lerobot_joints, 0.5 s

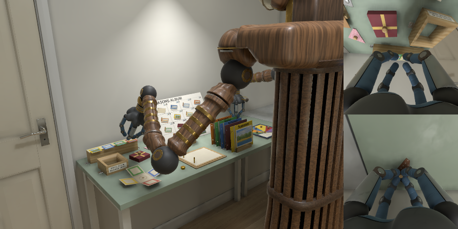R joints 36 78 -94 42 85 -78 -46, 866 -461 22, 0 0 -100, 62 79 0, 12, tips 0 -16 178, 15 -1 179, 0 15 179, -15 0 179. L joints 91 46 -79 127 31 -100 -12, 600 541 150, 46 26 -85, -83 46 -31, 24, tips 0 22 179, 22 0 179, 0 -22 179, -21 0 179. Torso joints 319. Camera -760 1005 646, 85 -46 -27, -49 -87 -5
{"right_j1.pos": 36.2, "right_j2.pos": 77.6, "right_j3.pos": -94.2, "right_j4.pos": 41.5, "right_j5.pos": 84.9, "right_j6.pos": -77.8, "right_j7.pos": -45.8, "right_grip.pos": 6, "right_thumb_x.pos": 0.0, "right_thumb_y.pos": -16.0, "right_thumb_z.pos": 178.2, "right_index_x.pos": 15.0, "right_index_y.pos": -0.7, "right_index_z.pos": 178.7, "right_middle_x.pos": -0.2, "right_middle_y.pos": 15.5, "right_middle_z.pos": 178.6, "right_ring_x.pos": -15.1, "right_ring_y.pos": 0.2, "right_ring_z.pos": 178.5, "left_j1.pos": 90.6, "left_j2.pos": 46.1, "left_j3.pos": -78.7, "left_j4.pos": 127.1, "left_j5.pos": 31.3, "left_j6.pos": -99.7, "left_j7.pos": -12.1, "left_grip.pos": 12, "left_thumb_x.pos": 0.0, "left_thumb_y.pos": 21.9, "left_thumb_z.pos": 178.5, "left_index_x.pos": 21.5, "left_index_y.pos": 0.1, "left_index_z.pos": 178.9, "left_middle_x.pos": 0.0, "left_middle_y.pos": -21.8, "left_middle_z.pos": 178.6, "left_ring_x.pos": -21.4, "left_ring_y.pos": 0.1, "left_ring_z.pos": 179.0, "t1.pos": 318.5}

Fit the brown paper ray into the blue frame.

{"right_j1.pos": 40.0, "right_j2.pos": 79.5, "right_j3.pos": -95.8, "right_j4.pos": 49.6, "right_j5.pos": 85.2, "right_j6.pos": -78.2, "right_j7.pos": -40.3, "right_grip.pos": 0, "right_thumb_x.pos": 0.0, "right_thumb_y.pos": -2.0, "right_thumb_z.pos": 170.2, "right_index_x.pos": -6.1, "right_index_y.pos": 0.1, "right_index_z.pos": 166.3, "right_middle_x.pos": -0.2, "right_middle_y.pos": -5.5, "right_middle_z.pos": 165.6, "right_ring_x.pos": 4.9, "right_ring_y.pos": 0.2, "right_ring_z.pos": 165.5, "left_j1.pos": 90.6, "left_j2.pos": 46.2, "left_j3.pos": -78.5, "left_j4.pos": 127.3, "left_j5.pos": 31.4, "left_j6.pos": -99.9, "left_j7.pos": -12.0, "left_grip.pos": 12, "left_thumb_x.pos": 0.0, "left_thumb_y.pos": 22.2, "left_thumb_z.pos": 179.3, "left_index_x.pos": 21.8, "left_index_y.pos": 0.0, "left_index_z.pos": 179.1, "left_middle_x.pos": 0.0, "left_middle_y.pos": -22.1, "left_middle_z.pos": 179.4, "left_ring_x.pos": -21.7, "left_ring_y.pos": 0.0, "left_ring_z.pos": 179.2, "t1.pos": 317.2}
